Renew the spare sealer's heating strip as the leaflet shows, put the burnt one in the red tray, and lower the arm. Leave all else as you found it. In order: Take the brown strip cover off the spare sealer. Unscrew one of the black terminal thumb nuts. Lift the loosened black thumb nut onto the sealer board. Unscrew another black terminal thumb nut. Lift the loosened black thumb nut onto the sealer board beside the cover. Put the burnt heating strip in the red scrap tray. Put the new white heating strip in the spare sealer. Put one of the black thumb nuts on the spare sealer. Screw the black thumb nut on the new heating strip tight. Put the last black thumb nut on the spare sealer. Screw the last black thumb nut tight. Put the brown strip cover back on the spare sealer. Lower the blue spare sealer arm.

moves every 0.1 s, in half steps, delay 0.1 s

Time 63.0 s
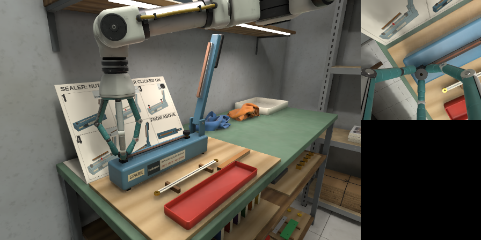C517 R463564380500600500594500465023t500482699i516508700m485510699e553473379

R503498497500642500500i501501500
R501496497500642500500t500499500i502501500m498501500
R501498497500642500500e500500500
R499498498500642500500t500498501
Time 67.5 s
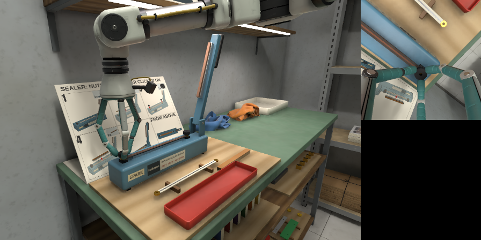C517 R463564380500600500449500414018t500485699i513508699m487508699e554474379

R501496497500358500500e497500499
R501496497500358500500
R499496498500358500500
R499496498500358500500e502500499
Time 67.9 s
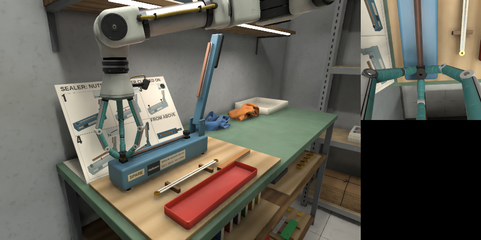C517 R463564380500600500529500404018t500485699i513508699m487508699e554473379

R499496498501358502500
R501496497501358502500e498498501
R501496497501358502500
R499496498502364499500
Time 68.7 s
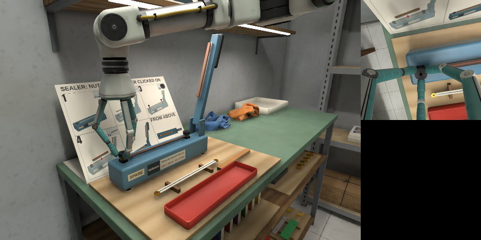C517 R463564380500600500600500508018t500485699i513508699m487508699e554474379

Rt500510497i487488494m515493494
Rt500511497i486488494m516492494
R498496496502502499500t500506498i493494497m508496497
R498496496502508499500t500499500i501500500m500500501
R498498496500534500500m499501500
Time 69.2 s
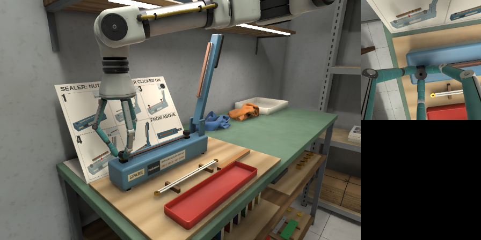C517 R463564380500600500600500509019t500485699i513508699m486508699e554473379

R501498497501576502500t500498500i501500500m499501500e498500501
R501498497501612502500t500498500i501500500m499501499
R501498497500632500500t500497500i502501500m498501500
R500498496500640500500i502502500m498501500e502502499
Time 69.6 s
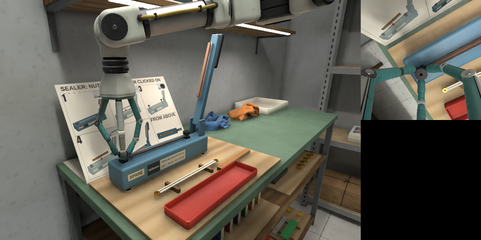C517 R463564380499600500594501465023t500482699i516509700m485510699e554473379

R501498497500642500500
R501498497500642500500t500499500i502501500m498500500
R501498497500642500500e497500499
R501498497500642500500
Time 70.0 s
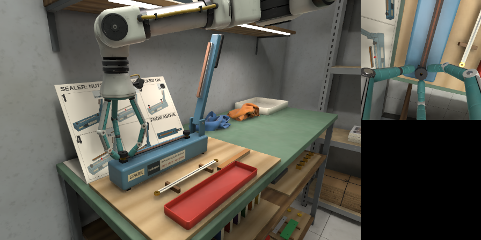C517 R463564380500600500537500407028t500480699i518510700m482511700e554474379

R500496496500642500500t500499501
R500496496500642500500e497500499
R501498497500642500500
R499498498500642500500
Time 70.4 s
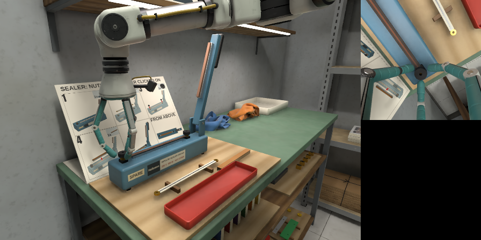C517 R463564380500600500457500410030t500479700i519511700m482511700e554474379

R501498497500642500500e500502500
R500498496500642500500
R500496496500642500500
R501496497500644500500e497500499
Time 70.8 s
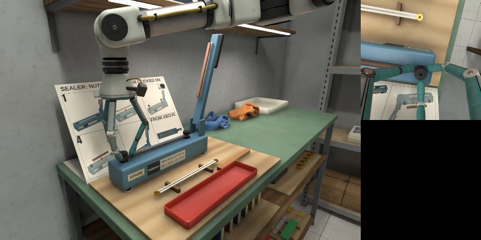C517 R463564380500600500402500481030t500479700i519511700m482511700e554474379

R499498498500644500500
R499498498500642500500
R500498496500642500500e497500499
R501498497501642502500
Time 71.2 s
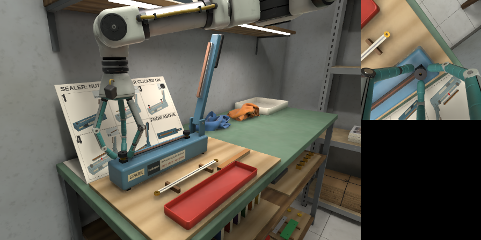C517 R463564380500600500414500551030t500479700i519511700m482511700e553474379

R501496497501642502500
R501496497500642500500e500502500
R501498497500642500500
R498498496500618500500
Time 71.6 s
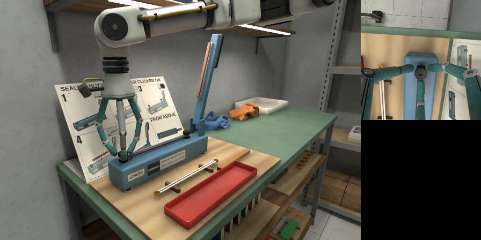C517 R463564380500600500480500598030t500479700i519511700m482511700e554474379

R500498496500574500500
hold
hold
hold
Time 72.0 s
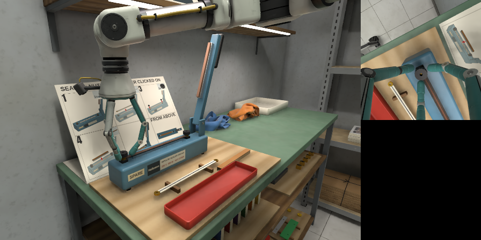C517 R463564380500600500522500597030t500479700i519511700m482511700e554474379

hold
R499498498500498500500t500504500i497498500m502498500
R499498498500496500500t500506500i495497500m504497500
R501498497500494500500t500506500
R501496497502486499500t500506500i495497500m505498500
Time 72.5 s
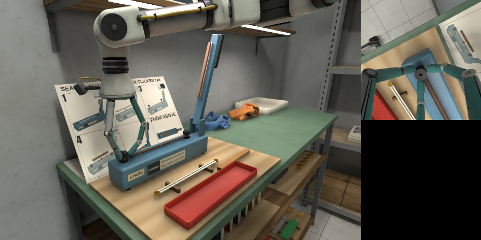C517 R463564380500600499521501598022t500483700i515508700m484509700e554474379

R501496497502448499500t500501500i495497500m501500500e502496499
R501498497500406500500t500506498i494497498m506497498
R501498497500376500500t500511496i489493495m512494496e497496499
R501498497500364500500t500515494i484490492m517491493
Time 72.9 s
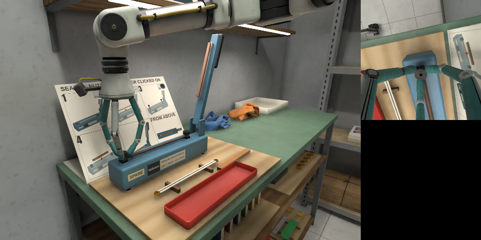C517 R463564380500600500478500597019t500485700i513508700m485508700e554474379

R501496497500360500500
R499496498500358500500t500513495i485489493m516493493e497500499
R499496498500358500500m517494494
R499496498500356500500
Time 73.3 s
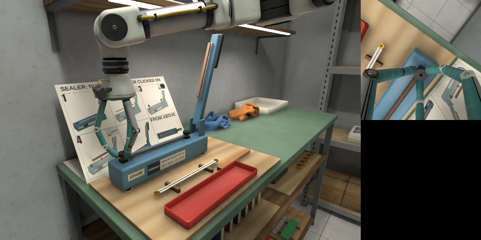C517 R463565380500600500419500559017t500485699i512508699m486506699e554474379

R499496498500356500500e502500499
R499496498500358500500
R499496498500358500500
R498496496500358500500e495498498
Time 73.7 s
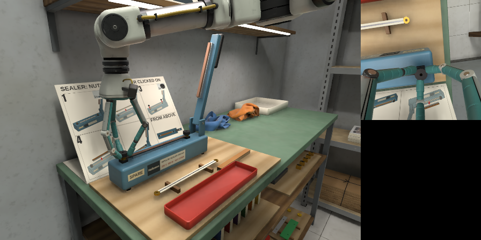C517 R463565380500600500405500470017t500485699i513508699m486507699e554474379

R498496496500358500500
R498496496500358500500i486488494m516495495
R498496496500358500500e502500499
R500496496501356502500
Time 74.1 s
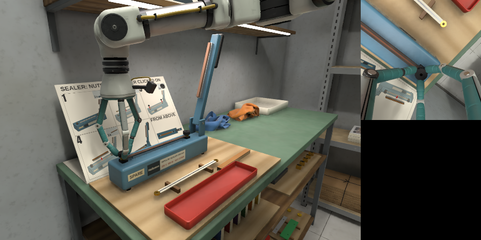C517 R463564380500600500449500414017t500485699i513507699m487507699e554474379

R500496496501356502500
R500496496502356499500e497500499
R500496496502358499500
R500498496502358499500t500512496i483491493m514491494e495496498
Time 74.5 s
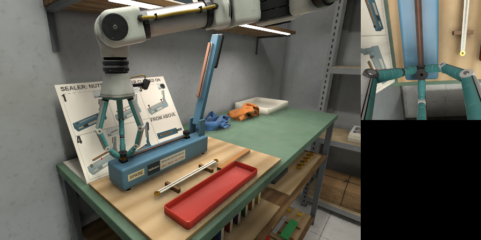C517 R463564380500600500530500405017t500486699i515505700m488510699e554474379

R501498497500358500500i481494493m512489495
R501498497500358500500
R501498497500358500500i481495493m512488494e500502500
R501498497500366500500
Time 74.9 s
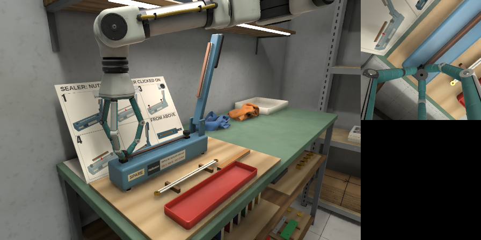C517 R463564380500600500590500457017t500486699i514506699m488509699e554473379

R501492497500404500500
R502486495500448500500
R502482495
R501478497t500511497i485490494m517492494
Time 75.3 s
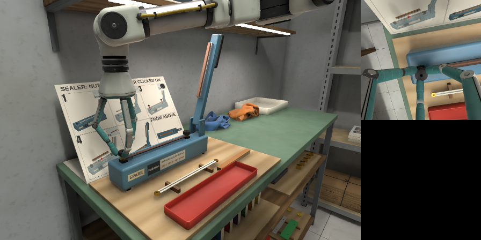C517 R463563380500600500600500508017t500486699i512509699m485506699e554473379

R501476497
R501476497t500509498i488489495m516495495
R500484496t500508498i490491496m513497496
hold
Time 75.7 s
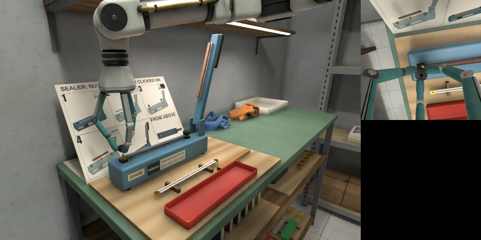C517 R463560380500600500600500509018t500485699i513508699m486507699e554472380

Rm512495496
Ri487495496m511492496
hold
hold
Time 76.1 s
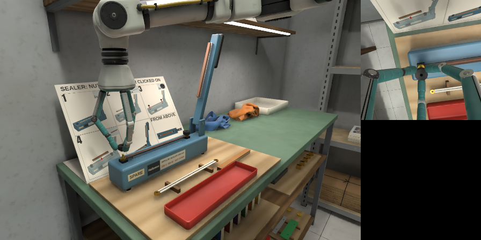C517 R463560380500600500600500509018t500485699i514507699m486509699e554471380

R510496483500536500500e510494504
R518496466500574500500e514494507
R526498454502602499500e524492510
R528500449502614499500i486494495m511492496e524498510
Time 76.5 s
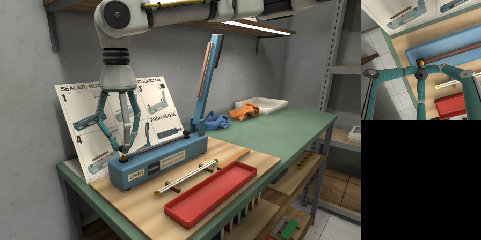C517 R465559376500600500597500476018t500485699i514507700m486509699e556470381

R526506450500618500500t500510497i485493494m513491495e521500508
R525512450500618500500t500511497i483493494m515490494
R522518454500618500500t500512496i483492493m516490493
R520524455499618498500
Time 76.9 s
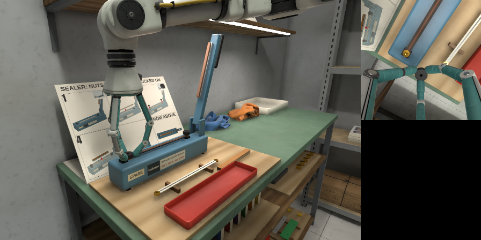C517 R469561369499600500567501426018t500485699i513508699m486508699e559470382

R519530457500620500500e505520502
R517534458500620500500i484491494m517492494e503522501
R515538459500620500500e507524501
R513540460498618501500e502528499
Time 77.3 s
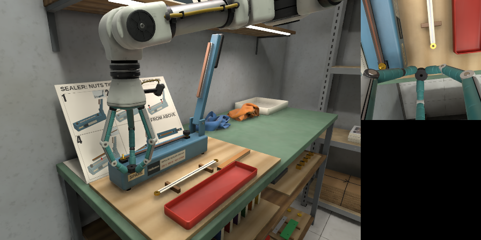C517 R472566362500600500503500400018t500486699i512508699m485507699e560473382

R512542462500618500500
R512544462500618500500
R511548465500610500500
R510554467500596500500
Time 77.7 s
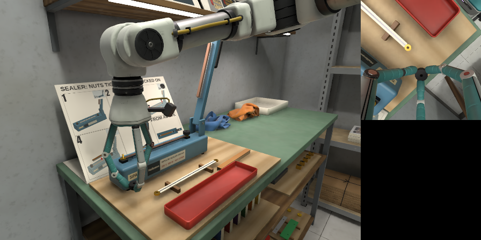C517 R474574356500600500439500421018t500486699i513508699m486508699e560478382

R508554477500564500500t500511497i484490494
R503548488501534502500e498528494
R502532495
hold
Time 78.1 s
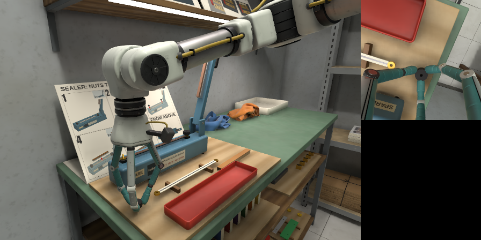C517 R476583353500600500415500447018t500486699i513507699m486508699e559485381

hold
hold
Rt500507498i488495496m512492496
hold
Rt500504499i494498498m506496498
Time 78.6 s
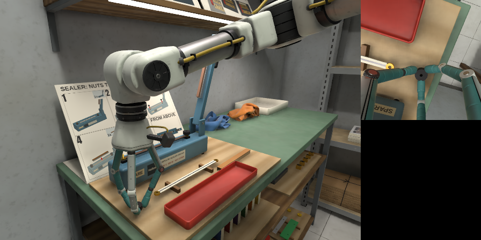C517 R476584353499600500415500448018t500486699i513507699m486509699e560485381

R498498496500498500500t500501500i500499500m501500500
R498498496500496500500t500499500i501500500m500501500
Rt500499500i501500500m499501500
R501498497500496500500t500498500i501501500m498501500
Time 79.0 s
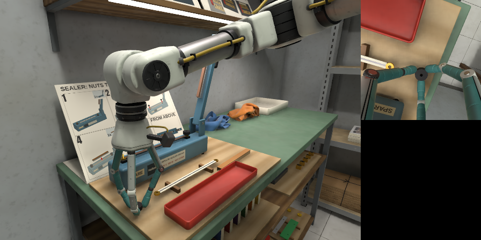C517 R475584353499600500416499446021t500484700i515508700m485509700e559485381

R501498497500496500500t500498500i502501500m498501500
R502486499t500493500i505503500m495503500
R502462499502502499500m496502500
R511444515502524499500
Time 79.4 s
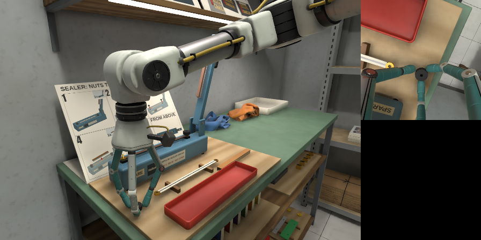C517 R476584353499600500417499445027t500481700i517509700m482511700e560485381

R524440540503560497500i501501500
R538448564505592496500e541474520
R546456578507612497500i500501500e552476521
R548458582509620496500e552478519
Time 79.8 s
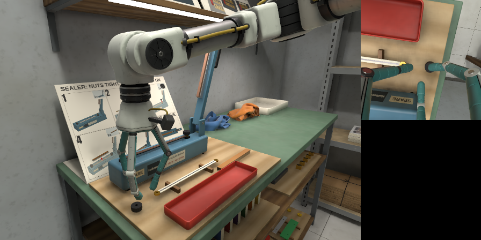C517 R479575359501600501405501470034t500476700i520511700m480512700e564481383

R551460583510622498500e553486517
R549460584510622498500e552486515
R549460584511622500500e547484513
R549462584513622501500e549484512
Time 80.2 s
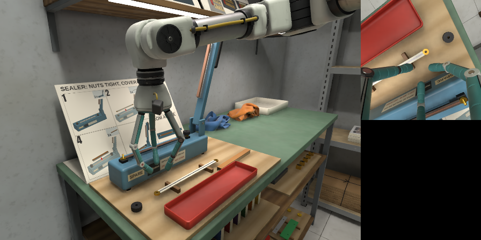C517 R487569373504600504408502539034t500476700i520512700m480512700e573478386

R549464584516622502500e543486510
R547466584516620502500e543490508
R543470586517620504500e537492506
R540476589518620506500e530496505
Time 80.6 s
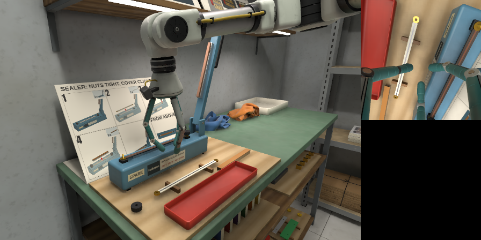C517 R496563388508599508456496590034t500476700i520512700m480512700e580475388

R536482594520622507500e523496503
R532488595520622507500e512500502
R530492596521620508500e507504501
R527496593521614508500e500506500
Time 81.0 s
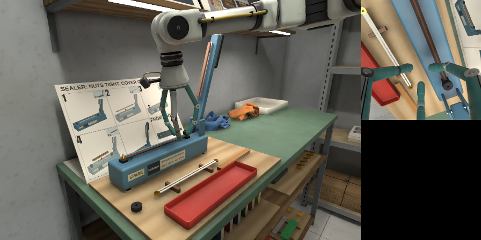C517 R502560405511599511525486596034t500476700i520512700m480512700e585474389

R525498585521604508500
R519496564516580506500
R510496535510546504500
R505496511505520502500
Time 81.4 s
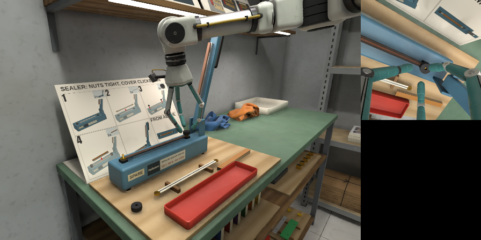C517 R506560420514598513576480561034t500476700i520512700m480512700e585475389

hold
R501498497
hold
R499500498t500502500i499499500m501499500
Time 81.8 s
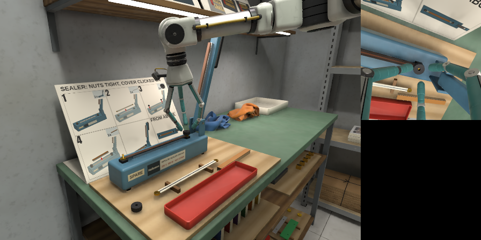C517 R507559422515598514582480554034t500476700i520512700m480512700e585476389

R498510496t500506498i493496498m506496498
R498520496t500502500i499499500m502499500
R500526496
R500522496m498501501
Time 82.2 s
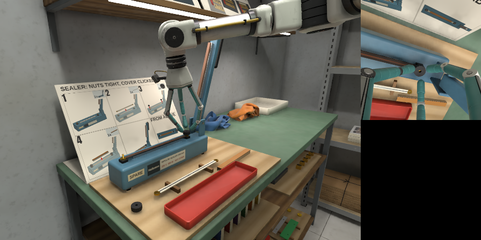C517 R507562422515598514582480554027t500480699i517510699m483510699e584476389

R501514497
hold
hold
Rt500503500i497499500m503498500
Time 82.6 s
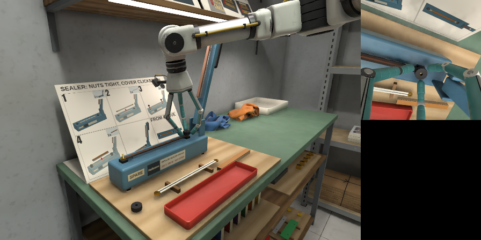C517 R507564422515598514582480554029t500479700i519511700m482511700e584478388

Rt500505500i495497500m505497500
Rt500505500
Rt500505500i495497500m505497500
Rt500501499i498499499m502498499
Rt500506498i492496497m508495497
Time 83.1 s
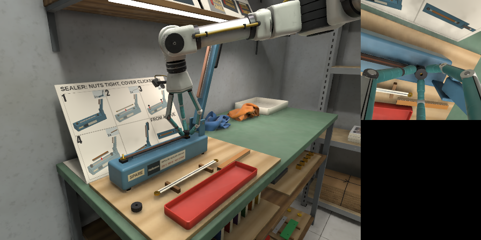C517 R507565422515598514582480554020t500484699i515508700m486508700e584478388

Rt500510496i486492494m514492494
Rt500513496i484491494m516491494
R500496496499492498500m516491494
R500496496495454493500
R500496496487410486500e494490501
R501498497481376482500
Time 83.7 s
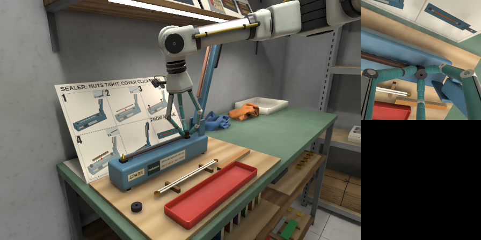C517 R507565422515598515573479565018t500485699i513508699m486508699e584478388

R501498497478362479500
R501500497478358479500e494490501
R501500497478358479500
R501498497478358479500i487491495m518492493
